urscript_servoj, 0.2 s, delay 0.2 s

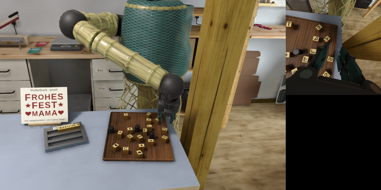R joints 102 -11 72 83 -48 -85 62, 491 326 926, -46 -20 -86, -39 92 -1, 34. Torso joints 630. Base. Camera 1269 607 1460, -79 -40 -47, -48 88 4
servoj([1.7767, -0.1974, 1.2548, 1.4543, -0.8328, -1.4882, 1.0826])
rq_move(177)
set_torso([0.630])
set_base([0.000, 0.000, 0.0000])

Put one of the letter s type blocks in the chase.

servoj([1.7674, -0.1948, 1.2525, 1.4565, -0.8408, -1.4753, 1.0846])
set_base([0.000, 0.000, 0.0003])
